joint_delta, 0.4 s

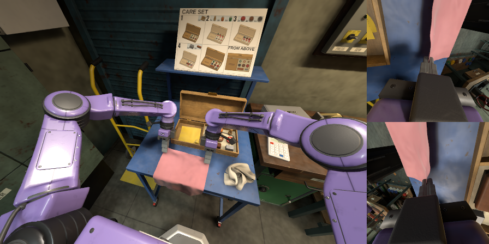R joints 118 -1 42 76 3 -90 -22, 446 -7 871, -44 -1 -90, 90 2 -44, 2. L joints 116 36 46 93 -19 -100 -21, 449 212 871, -44 -1 -90, -90 -1 44, 2. Torso joints 691. Base. Camera 130 23 1412, 69 20 -69, 27 -96 0

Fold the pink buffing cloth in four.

R486481499409529430509499 L491470521421528452499499 B500500500
